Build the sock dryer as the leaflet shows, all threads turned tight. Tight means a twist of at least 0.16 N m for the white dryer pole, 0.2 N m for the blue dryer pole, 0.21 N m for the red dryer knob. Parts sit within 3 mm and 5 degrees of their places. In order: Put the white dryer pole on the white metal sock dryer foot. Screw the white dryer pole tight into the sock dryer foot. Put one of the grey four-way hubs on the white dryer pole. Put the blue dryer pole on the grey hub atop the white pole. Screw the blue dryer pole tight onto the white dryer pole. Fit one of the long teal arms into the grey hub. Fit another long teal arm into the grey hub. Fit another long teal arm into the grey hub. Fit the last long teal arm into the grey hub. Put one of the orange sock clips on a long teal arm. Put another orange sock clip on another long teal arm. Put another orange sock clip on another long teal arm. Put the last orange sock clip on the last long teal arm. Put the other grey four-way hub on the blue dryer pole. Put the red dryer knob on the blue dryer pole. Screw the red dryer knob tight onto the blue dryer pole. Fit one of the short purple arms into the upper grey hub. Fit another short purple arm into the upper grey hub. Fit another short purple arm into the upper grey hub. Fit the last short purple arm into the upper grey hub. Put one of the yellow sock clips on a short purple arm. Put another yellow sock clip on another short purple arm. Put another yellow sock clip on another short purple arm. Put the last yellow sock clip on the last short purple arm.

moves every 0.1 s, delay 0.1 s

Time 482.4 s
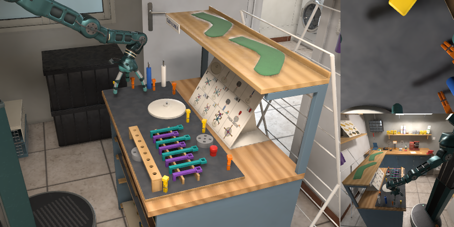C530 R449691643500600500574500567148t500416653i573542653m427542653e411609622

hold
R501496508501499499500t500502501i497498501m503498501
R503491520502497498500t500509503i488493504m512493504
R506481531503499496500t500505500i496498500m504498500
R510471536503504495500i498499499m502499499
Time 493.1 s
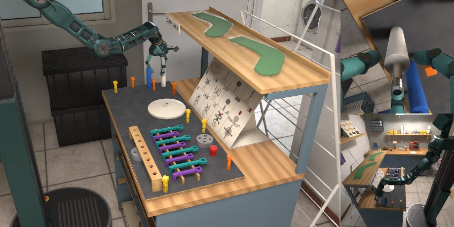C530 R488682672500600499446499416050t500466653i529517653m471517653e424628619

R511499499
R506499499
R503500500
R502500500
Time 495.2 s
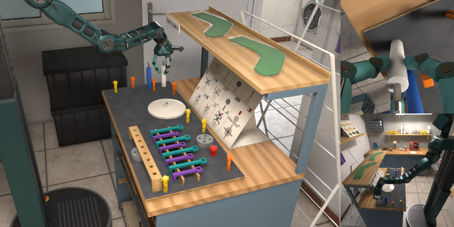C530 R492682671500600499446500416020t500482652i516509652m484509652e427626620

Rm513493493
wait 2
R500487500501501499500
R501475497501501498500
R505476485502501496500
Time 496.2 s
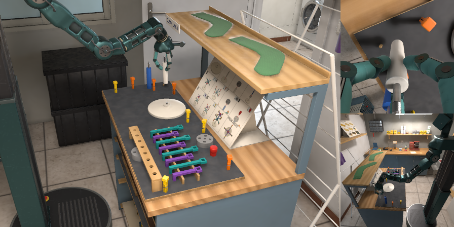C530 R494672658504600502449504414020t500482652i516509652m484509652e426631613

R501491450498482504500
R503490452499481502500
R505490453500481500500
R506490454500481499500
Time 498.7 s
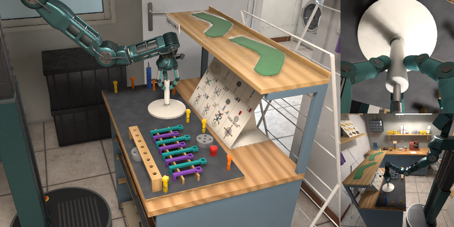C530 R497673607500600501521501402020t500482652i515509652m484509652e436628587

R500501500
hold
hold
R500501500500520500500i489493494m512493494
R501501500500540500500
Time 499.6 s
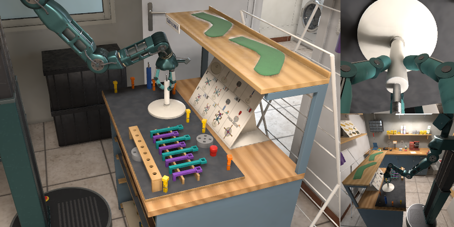C530 R497673607499600500444500417020t500482652i515509652m484509652e425637588

R500501500500549500500t500509496i490493495m511493494
R500501500500546500500t500507497i492495496m509495496
R501501500499529499500t500502499i497498499m503498499
R501501500499508499500t500499500i501500500m499500500
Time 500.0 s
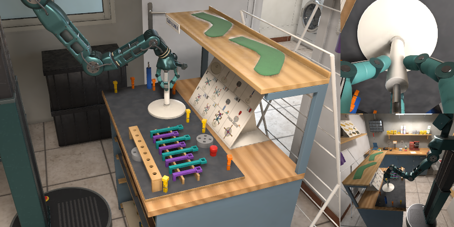C530 R497673607500600501407500464020t500482652i516509652m484509653e420640592

R500501500500481500500
R500502500500459500500t500498500i501501500m499501500
R501501500500448500500t500498500i501501500m498501500
R501500500500446500500
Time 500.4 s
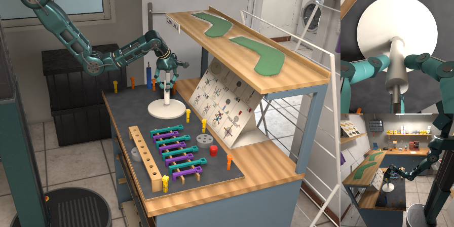C530 R497674607500600500426500432024t500479652i517510653m482510653e421639590

R501499500500447500500
R500499500500447500500i501501500
R501499500501447500500
R501500500501450500500t500503500i497498500m503498500
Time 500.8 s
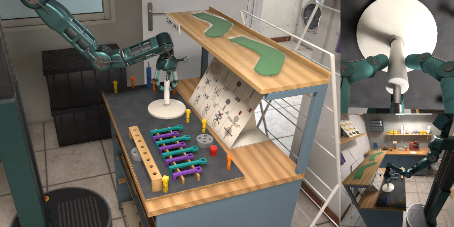C530 R497673607500600500495500400027t500478652i518511652m481511653e430632588

R501500500501468500500t500502499i497498499m503498499
R500500500500491500500t500505498i493496497m508496497
R500499500500519500500t500501500i499500500m502499499
R500499500500541500500t500504499i496498498m505497498
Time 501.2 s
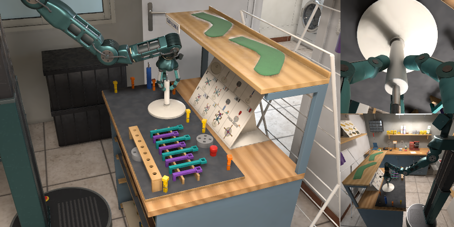C530 R497674607500600500522501402022t500480652i516509652m483510652e436627587

R500499500500551500500t500507498i492495497m509495496
R500500500500554500500t500509496i489494495m512493494
R500500500500554500500
R500500501500553500500
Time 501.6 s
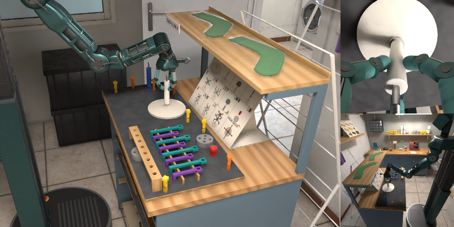C530 R497674607500600501457500410020t500481652i515509652m484509652e428634588

R500500501500553500500i491495495
R500499501500550500500t500506498i493496497m508495496
R500499501500532499500t500502499i498499499m503498499
R501500501499510499500t500499500i501500500m499500500
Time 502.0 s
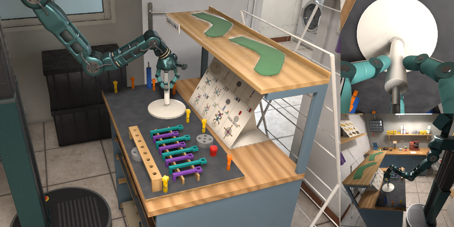C530 R497674607500600501407501464021t500481652i515509652m483510653e419640592

R501500501499481500500t500499500m499501500
R500500501500458501500t500498500i501501500m499501500
R500501500500448501500
R501501500500447500500
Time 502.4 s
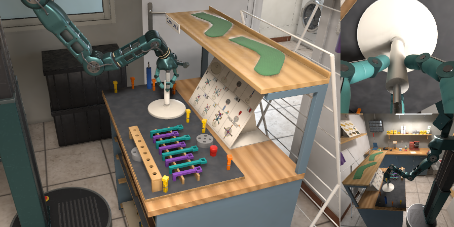C530 R497674607500600500433500426025t500479652i517510652m482511653e423638589

R500500500501446500500
R500499500501446500500
R500499500500447500500
R501500500500451500500t500502500i498499500m503498500
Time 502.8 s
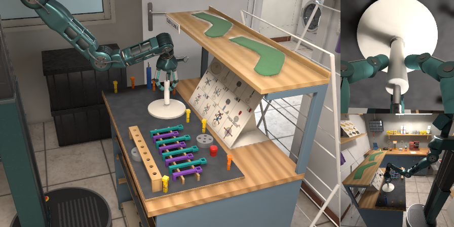C530 R497674607500600500505500400025t500479652i517510652m481511653e433630587

R501500500501468500500t500501500i498499499m503498499
R500500500501490500500t500504498i494496497m507496497
R500500500500519500500t500507497i491495495m510494494
R500499500499542500500t500505498i493496497m508495496
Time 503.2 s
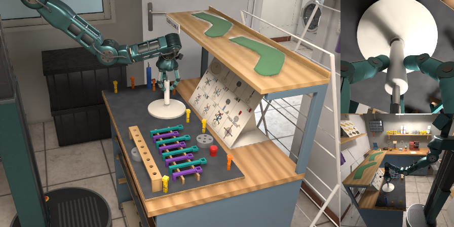C530 R497674607500600501522501402021t500481651i515509651m483510652e436627587

R500499500500552500500
R500499500500553500500
R500499500500553500500t500505498i492496497m509495496
R500499501500554500500t500506497i491495496m510494495
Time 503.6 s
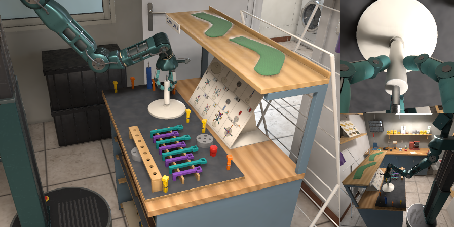C530 R497674607499600500448500414021t500481652i515509652m483510652e425636588

R500499501500553500500t500507497i491495495
R500499501500550500500m511494494
R500499501500532499500
hold
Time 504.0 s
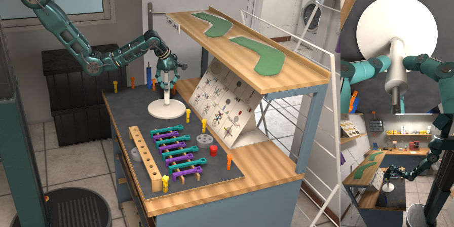C530 R497674607500600501408500461020t500481651i515509652m483510652e420640591

hold
hold
R501499501500500500500t500503499i495497498m505497498
R501499501500497500500t500499500i500500501m501500500
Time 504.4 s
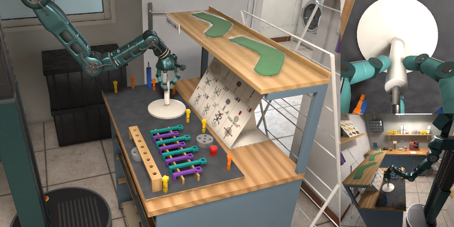C530 R497674607501600501406501466021t500481651i515509652m483510652e419640592

R500499501500479501500i501500500m499500500
R500500500500458501500t500499500
R501501500500448500500i500500499
R501500500500446500500
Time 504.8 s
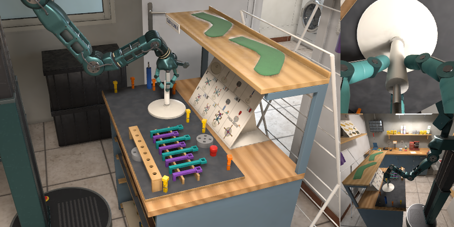C530 R497674607500600500426500433024t500480652i517510652m482510652e421639590

R500500500500446500500
R500500500500447500500t500501500
R500500500500447500500
R500499500500450500500t500501501i499499501m502499500
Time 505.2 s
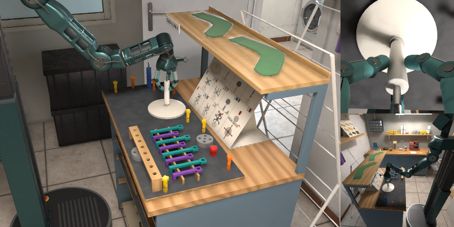C530 R497674607501600500495500400024t500480652i517510652m482510652e430633588

R500499500501468500500i499499500m502499499
R500500500501491500500t500503498i495497497m506497497
R500500499500519500500t500506497i491495495m510494495
R500500500500541500500t500504498i494496497m507496497
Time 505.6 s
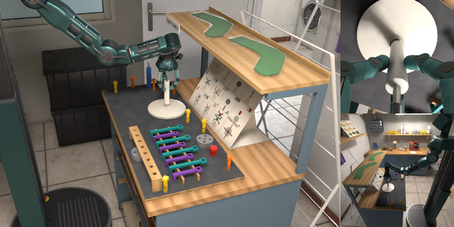C530 R497674607501600500522500402021t500481652i516509651m483510652e435628588

R500499500500552500500i495497498
R500499500500554500500t500504498m507496497
R500500500500553500500t500505498i493496497m508495496
R500500500500553500500t500506497i492495496m509494495
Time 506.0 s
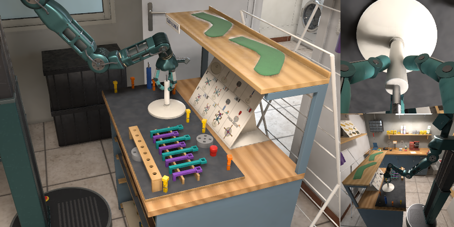C530 R497674607500600500457500410021t500481652i515509651m483510652e428635588

R500499500500553500500t500506497m510494495
R500499501501550500500t500505498i494496497m507495496
R500499501501533500500t500501500i498499499m503498499
R500499501500510500500t500499500i501500500m499500500
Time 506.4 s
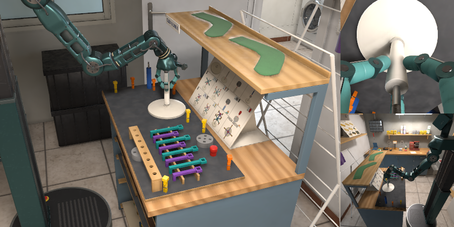C530 R497674607500600501408500461021t500481651i515509651m483510652e420640591

R500500501499481500500t500498500m499501500
R500500500499459500500t500499500
R500500500500448500500
R501500500501446500500
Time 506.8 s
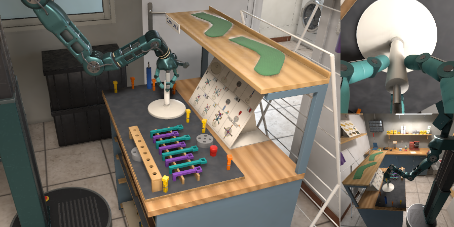C530 R497674607500600500433500426024t500479652i517510652m482510652e423638589

R501500500501446500500
R500500500500447500500
R500500500500447499500
R500500500500450499500t500501501i501501501m501499501
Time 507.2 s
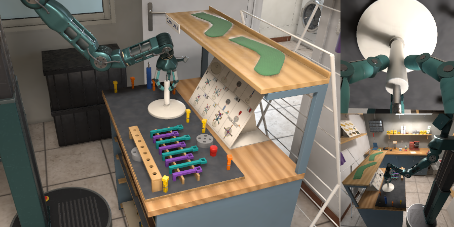C530 R497674607501600500505500400024t500479652i517510652m482510652e433630587

R500499500500468500500i499500500m501499500
R500499500500491501500t500504499i495497498m506497498
R500500500500519500500t500506496i491495495m509495495
R500500499500541500500t500505498i493496497m507496497
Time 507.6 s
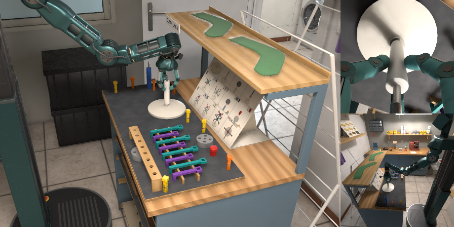C530 R497674607501600500522500402021t500481652i516509651m483510652e436628588

R500500500500552500500t500505498i493496498m508495497
R500499500500554500500t500506498i493496497
R500500500500553500500t500507497i491495496m509495495
R500500500501553500500t500508497i490494495m510494495
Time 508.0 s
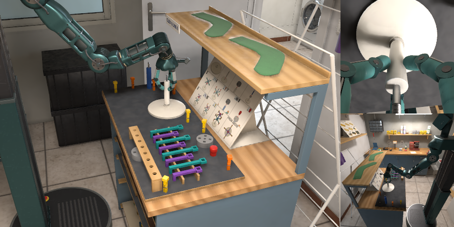C530 R497674607500600500456500410020t500481652i515509652m483510652e428635588

R500500500501553500500
R500500501500550500500t500506498i493496497m508495496
R500500501500532500500t500502499i498499499m503498499
R500500501500509499500t500499500i501500500m499500500
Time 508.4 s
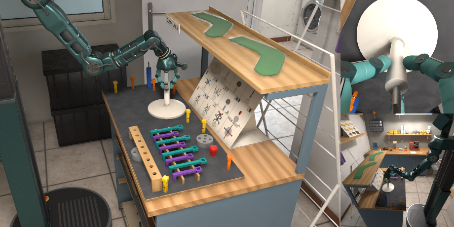C530 R497674607500600501407500464021t500481652i516509652m483510652e420640592

R500500501500481500500t500498500i501501500
R500500500499459500500m499501500
R500500499499449500500
R501500500500447500500
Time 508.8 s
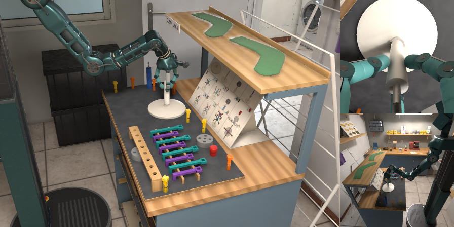C530 R497674607500600499433500426024t500479652i517510652m482511652e423638589

R501500500501446500500
R500500500501446500500
R500500500500447500500
R501500500500450500500t500502500i498499500m502499500
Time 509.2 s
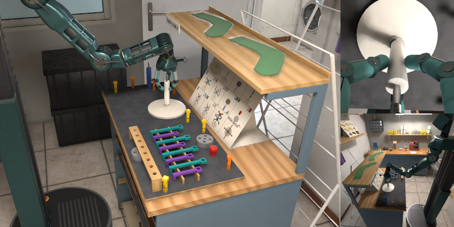C530 R497674607500600500505500400025t500479652i517510652m482511653e433630587

R501499500500468500500t500501500i498499499m503498499
R500499500500491500500t500504498i494497497m507496497
R500500500500519500500t500507497i492495496m509495495
R500500500500541500500
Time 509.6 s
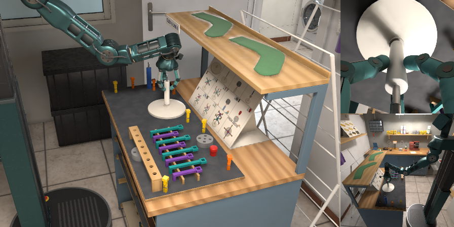C530 R497674607500600500522500402021t500481652i515509651m483510652e436628588

R499499500500552500500m509495496
R499499500500554500500t500507497i492495496
R500499500500553500500i491495496m510494495
R500499501500553500500
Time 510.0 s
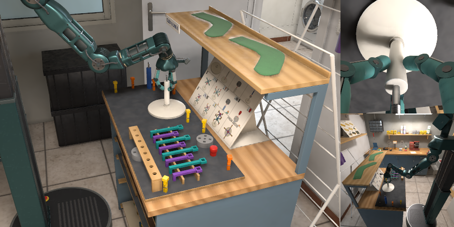C530 R497674607500600500448500414020t500481652i515509651m483510652e425636588

R500499501500553500500
R500499501500550499500
R500499501500532499500
R501499501
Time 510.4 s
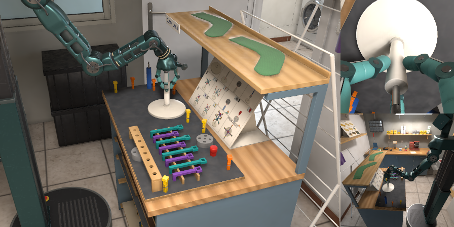C530 R497674607500600500407500464020t500481652i515509652m483510652e419640592

R501499501500502500500
hold
hold
Rt500505498i493496497m508495497
R501499501500497500500t500502499i498499499m503498499
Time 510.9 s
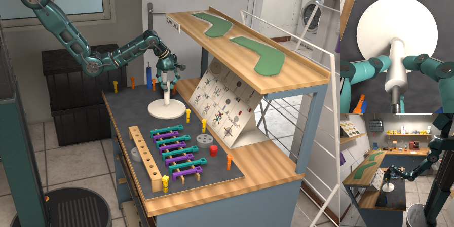C530 R497674607500600500406500466020t500481652i515509652m483510652e419640592

R500499501500479500500t500499500i501500500m499500500
R500500501500458501500t500498500m499501500
R501500500500448501500
R501500500500446500500
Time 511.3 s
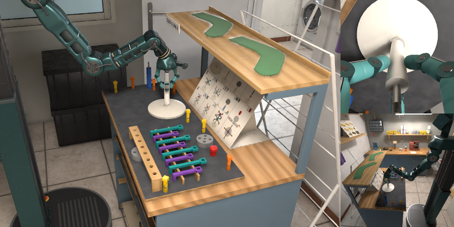C530 R497674607500600500426500432024t500479652i517510652m482510652e423638589

R500500500501447500500t500501500
R500500500501446500500t500501500
R500500500500446500500i500500499
R500500500500450500500t500501501i501500500m502499500
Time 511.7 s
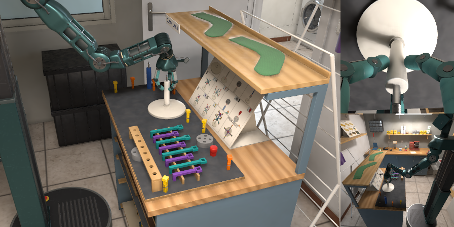C530 R497674607500600500486500401024t500480652i517510652m482511652e430632587

R500500500501468500500t500500501i499499500m502499499
R500499500501491500500t500503498i494497498m506496497
R500499499500519500500t500506497i491495496m509495495
R500500500499541500500t500505498i493496497m507496497
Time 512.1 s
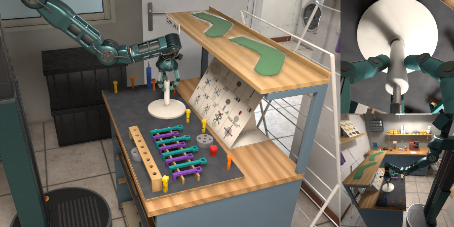C530 R497674607500600501529501404022t500480652i516509652m483510652e436628587

R500500500500552500500
R500499500500554500500m507496497
R500499500500554500500t500505498i493496497m509495496
R500500500500553500500t500506497i492495496
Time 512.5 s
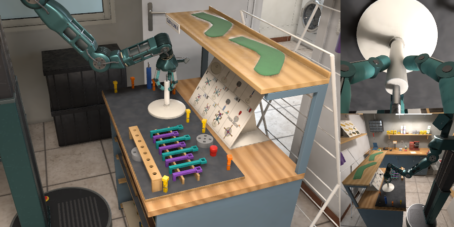C530 R497674607500600500457500410021t500481652i515509652m483510652e425636588

R500500500500553500500i491495495m510494495
R500499501500550500500t500504498i493496497m508495496
R500499501500533499500t500501500i498499499m503498499
R500499501500509499500t500499500i501500500m499500500
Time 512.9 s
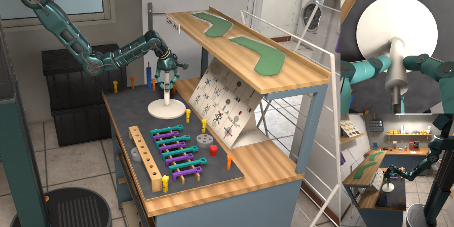C530 R497674607499600500410500456020t500481651i515509651m483510652e420640591

R500500500500481500500t500498500i501501500m499501500
R500500500500459501500
R500500500500448500500
R501500500500446500500
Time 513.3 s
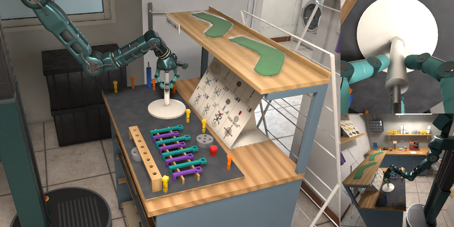C530 R497674607500600500426500432024t500479652i517510652m482510652e423638589

R501500500500447500500
R500500500500447500500
R500500500501447500500
R501500500501450500500t500501501i499499501m502499501
